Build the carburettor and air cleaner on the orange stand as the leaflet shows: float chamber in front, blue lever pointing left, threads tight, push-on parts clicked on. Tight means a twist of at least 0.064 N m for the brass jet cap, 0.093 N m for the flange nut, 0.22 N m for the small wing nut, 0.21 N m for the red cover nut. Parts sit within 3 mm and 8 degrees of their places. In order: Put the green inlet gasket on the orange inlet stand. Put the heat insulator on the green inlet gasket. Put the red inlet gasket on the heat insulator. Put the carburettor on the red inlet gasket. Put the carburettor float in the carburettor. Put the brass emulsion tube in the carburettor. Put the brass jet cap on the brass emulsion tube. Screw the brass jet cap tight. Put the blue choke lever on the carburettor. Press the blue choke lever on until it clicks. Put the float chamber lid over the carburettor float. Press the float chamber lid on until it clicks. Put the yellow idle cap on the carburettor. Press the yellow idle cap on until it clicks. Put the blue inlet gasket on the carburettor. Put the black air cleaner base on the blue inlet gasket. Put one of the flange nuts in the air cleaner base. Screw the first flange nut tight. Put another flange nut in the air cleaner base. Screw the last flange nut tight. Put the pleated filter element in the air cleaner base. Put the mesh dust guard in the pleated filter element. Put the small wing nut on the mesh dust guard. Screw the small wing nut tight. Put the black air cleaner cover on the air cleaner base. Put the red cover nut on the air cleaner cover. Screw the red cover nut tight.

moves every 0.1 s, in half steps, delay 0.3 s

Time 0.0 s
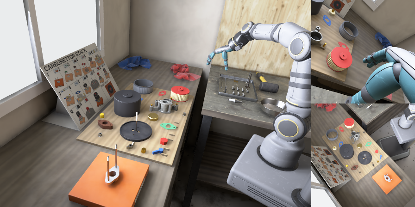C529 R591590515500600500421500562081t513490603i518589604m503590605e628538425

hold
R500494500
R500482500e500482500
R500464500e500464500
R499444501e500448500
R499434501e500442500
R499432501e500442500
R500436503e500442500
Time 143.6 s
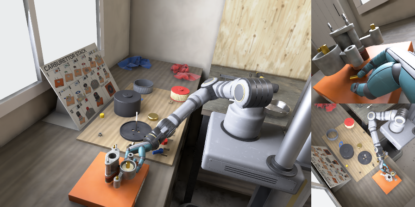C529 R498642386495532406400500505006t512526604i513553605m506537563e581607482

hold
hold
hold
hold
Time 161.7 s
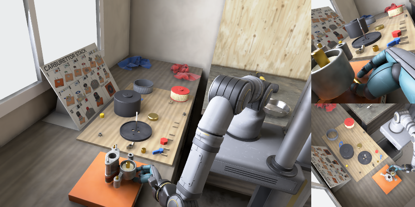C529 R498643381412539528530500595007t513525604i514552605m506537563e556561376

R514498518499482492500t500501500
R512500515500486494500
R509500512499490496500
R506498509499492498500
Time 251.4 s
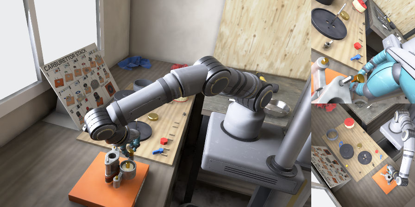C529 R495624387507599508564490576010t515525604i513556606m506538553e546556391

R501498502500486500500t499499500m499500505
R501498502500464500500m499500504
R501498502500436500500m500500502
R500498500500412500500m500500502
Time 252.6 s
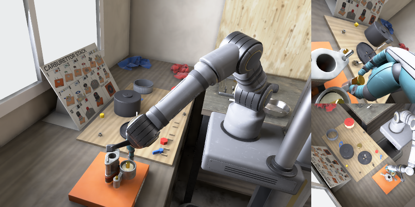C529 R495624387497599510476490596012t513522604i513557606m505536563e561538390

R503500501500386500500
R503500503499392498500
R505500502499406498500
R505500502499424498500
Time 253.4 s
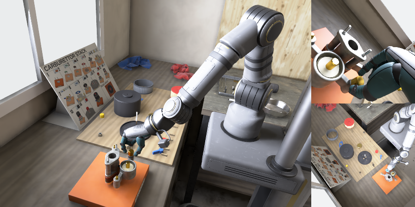C529 R495624387490599503404489524013t513522604i513557606m505536563e575523403

R499498503i500494500
Rt499504500
Rt499501500i500497499
Rt500505499i501493498m500500499
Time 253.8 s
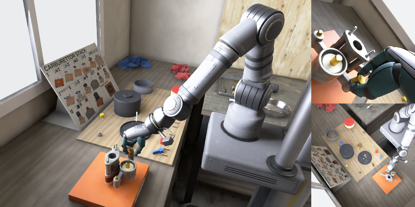C529 R495624387490599501401490511007t513525605i513553606m505536563e576522404

Rt501508497i502490496m500500497
Ri501491497
Rt500509497i501490497m500500497
Rm500500497
hold
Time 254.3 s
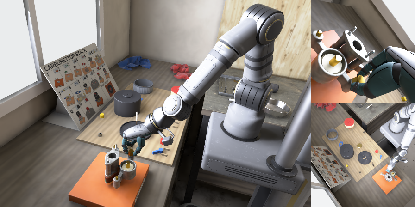C529 R495624387490599501401490511005t513526604i513551605m505537561e576522404

Rm500500497
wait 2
R501498502500506500500t501513496i502486495m500500498
R501498502500520500500t501517494i503482493m500500498
R499498503500536500500t501518494m500500498
R499498503500552500500m500501498
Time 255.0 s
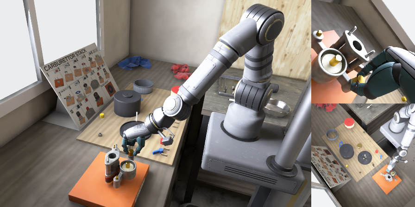C529 R495624387490599501401490511005t513527604i513551605m505537556e576522404

R501498502500562500500t502518494
R501498502500570500500
R503500501500574500500
R503500501500576500500
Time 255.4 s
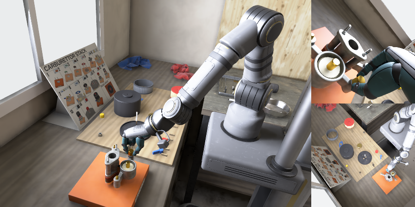C529 R495624387490599503405490529004t511527604i513550605m505537553e575523403

R503500501500576500500
R500498500500576500500t504518494
R502500499499574498500
R502500499499574498500
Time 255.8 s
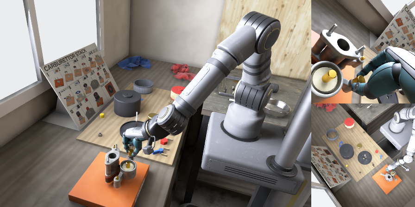C529 R495624387492599507424489564004t511527604i513550605m505538553e572526398

R502500499499574498500
R501498502500574500500
R500498500500576500500
R501498502500576500500
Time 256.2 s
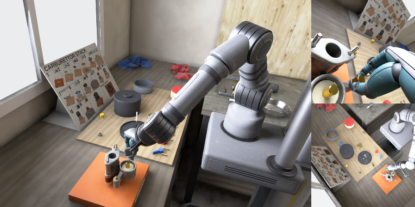C529 R495624387496599509455490589004t512528604i513550606m505538553e567532393

R500498500500574500500
R500500500500570500500
R500498500500562500500
R500498500500552500500
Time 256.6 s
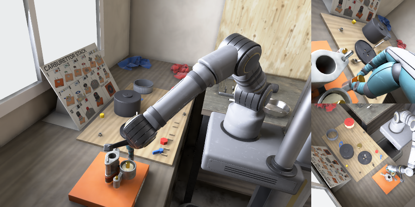C529 R495624387500599510493490599004t513528604i513551606m505538553e560539389

R500498500500538500500
hold
hold
hold
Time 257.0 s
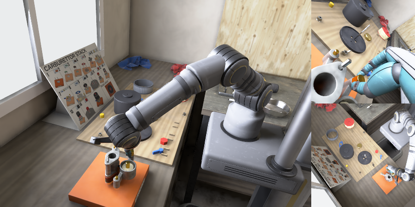C529 R495624387503599510526490596004t513528604i513551606m505538553e554547388

hold
R500498500500500500500
R500498500500510500500
R500498500498524501500
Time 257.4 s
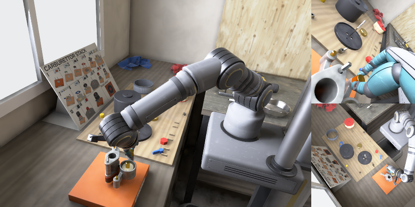C529 R495624387504599510533489594004t514528604i513551606m505538553e552549388

R501498502498538501500
R501498502499548503500
R500498500501548502500
R500498500500544500500
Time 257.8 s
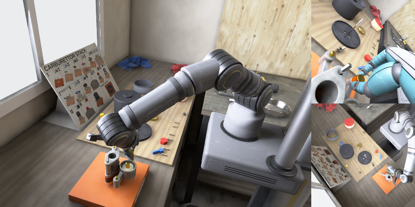C529 R495624387505599509539489591004t514529604i513551606m505538553e551550388

R500498500500530500500
Rt501515494i504481492
hold
hold
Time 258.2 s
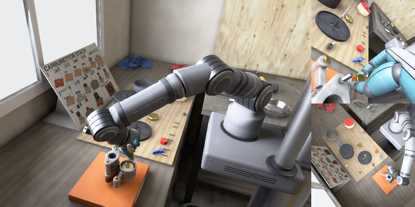C529 R495624387507599508561489579004t514529604i513551606m505538553e547555390

hold
Rt505516494i495482492
hold
Rt508516494i494481491
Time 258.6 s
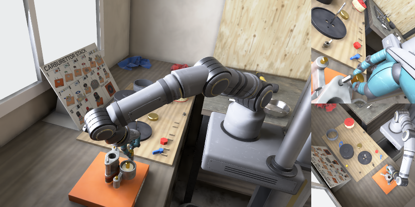C529 R495624387507599508564490576002t511529604i522549605m505538553e546556390

Rt510516494
R500496504
Rt510517494i499481492
Ri501482493
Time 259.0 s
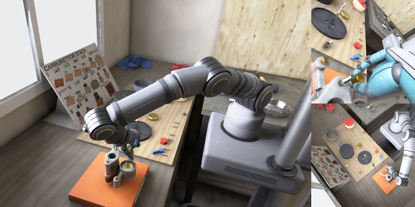C529 R495624387507599508564490576002t510529604i520549605m505538553e546556390

hold
Rt502516494i500481492
hold
hold
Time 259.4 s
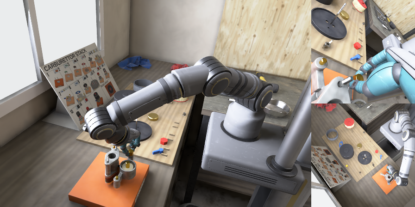C529 R495624387507599508564490576004t518528604i514551606m505538553e546556390

Rt499508498i501490497
Rt500501500i499500500
Rt500499500i500501500
Rt501499500i500501500
Rt500498499i500501499
Rt500497499i500502499
Rt497495500i500505499m500499503
Rt496496501m500498504
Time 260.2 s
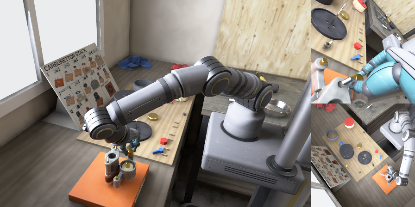C529 R495624387507599508564490576006t520527604i513554606m505538553e546556390

Rt495497501i500502500m500499506
Rt496498500m500500505
Ri500499500m500500503
Rt498500500m500500502
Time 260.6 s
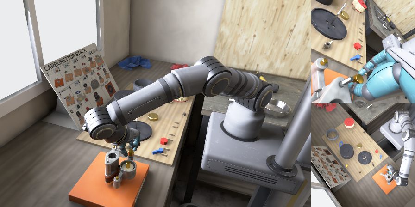C529 R495624387507599508564490576012t517523604i513558605m505536556e546556390

Rm500500502
Rt499500500
Rm500500502
hold
Rm500501501
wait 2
R500500500
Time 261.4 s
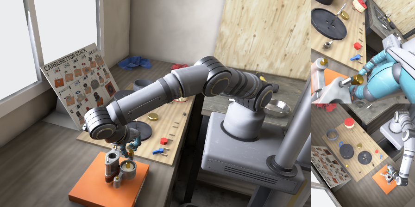C529 R495624387507599508564490576013t513521604i513558605m505536562e546556390

hold
hold
R501500502
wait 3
R501498502500478500500
R501500502500456500500
R503498501500428500500
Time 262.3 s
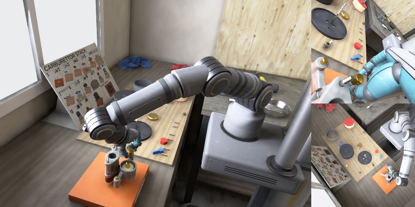C529 R495624387507599508564490576013t513521604i513558605m505537562e546556390

R503498501500412500500
R503498501500402500500
R503498501500398500500e560424505
R503498501500396500500
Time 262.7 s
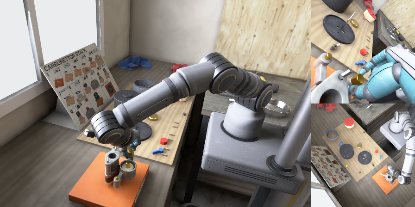C529 R495624387506599509550490586013t513521604i513558605m505537562e549553389

R502498499500394500500
R503498501500394500500
R503500501500394500500
R503500501500396500500
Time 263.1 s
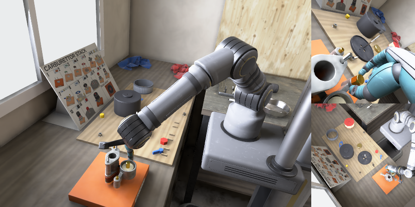C529 R495624387500599510493490599013t513521604i513558605m505537562e558541389

R503500501500396500500
R503500501500396500500
R503500503500396500500
R503500503500404500500
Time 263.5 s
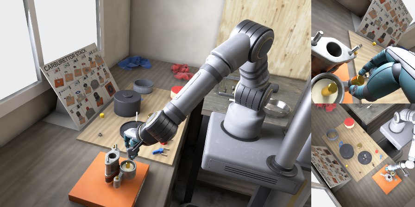C529 R495624387494599509440489580013t513521604i513558605m505537562e567531393

R503500503499414498500
R503500501499430498500
R503500501499444498500
R503500501499464498500
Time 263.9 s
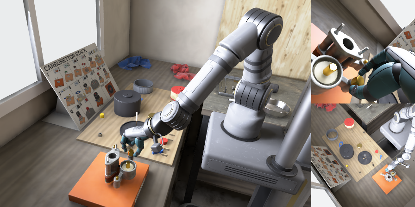C529 R495624387490599505408489537013t513521604i513558605m505537562e574524400

Rt500502500i500498500
Rt500505500i500495500
hold
Rt500504500i500495500
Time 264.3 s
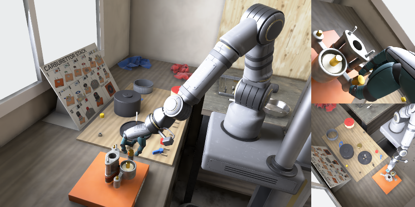C529 R496624387490599502401490509013t513521604i513558605m505537562e576522404

Rt500504500i500499500
Rt500502500
Rt500504499i501494498m500500499
Rt500507498i501490497m500500497
hold
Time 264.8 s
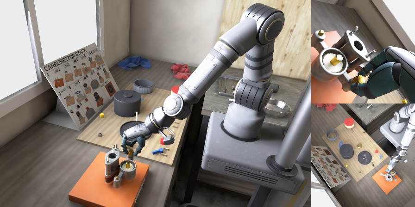C529 R496624387490600501401490507007t513526605i513554606m505537562e576522404

Rm500500497
Rt500507498m500500497
hold
Rt500508498i501491498m500500497
hold
Rt500508497m500500498
Rt501509497i502490497m500500498
R500500504500508500500m500500498
R500500504500516500500i502489496m500500498
R499498503498526501500t500510497m500501498
